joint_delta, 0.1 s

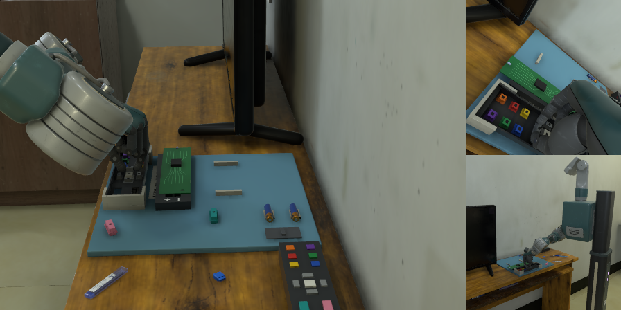R joints 48 19 -93 115 9 -105 106, 403 44 38, 6 -1 -100, 96 -28 6, 4, tips 15 32 124, 16 59 125, 6 44 68, -9 41 60, -21 40 55. Torso joints 626. Base. Camera 253 -1047 516, 27 88 -39, 95 -30 -1

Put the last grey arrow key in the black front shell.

R500500500500500500500502t500499500i499503500m500500501r500500500l500500501 B500500500
